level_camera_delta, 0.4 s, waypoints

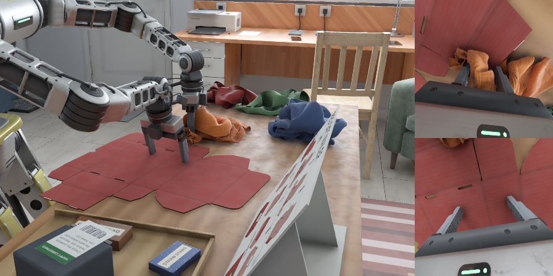R -107 517 1237, 13 97 22, 86 0 -51, 100. L -44 500 1416, 1 100 2, 10 -2 99, 49. Base. Camera 534, 0 35 93, 100 -1 0

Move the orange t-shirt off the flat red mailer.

R501504500500500500501 L500499499500501500525 B500500500
